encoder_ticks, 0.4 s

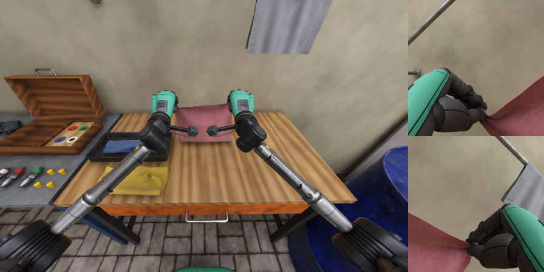R joints 36 29 -38 114 -33 -50 62, 628 -108 1055, 86 0 -51, 51 1 86, 0, tips 16 46 124, 23 53 126, 4 49 126, -13 47 121, -28 49 109. L joints 35 30 -38 115 -32 -51 63, 626 116 1053, 85 0 -52, -52 0 -85, 0, tips 17 -44 125, 23 -54 127, 7 -46 125, -13 -47 122, -28 -49 110. Torso joints 250. Base. Head 0 34. Camera 140 0 1310, 75 0 -66, 0 -100 0
2457,2375,1610,3341,1675,1474,2758,0,16,46,124,23,53,126,4,49,126,-13,47,121,-28,49,109,2449,2390,1616,3351,1683,1470,2764,0,17,-44,125,23,-54,127,7,-46,125,-13,-47,122,-28,-49,110,250,0,0,2048,2047,2440

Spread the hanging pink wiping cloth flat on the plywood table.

2396,2416,1598,3416,1703,1419,2752,0,20,77,107,19,32,116,5,38,120,-13,47,121,-28,49,109,2389,2419,1607,3422,1709,1413,2751,0,20,-78,107,19,-32,116,5,-38,120,-13,-47,122,-28,-49,110,250,0,0,2048,2047,2440
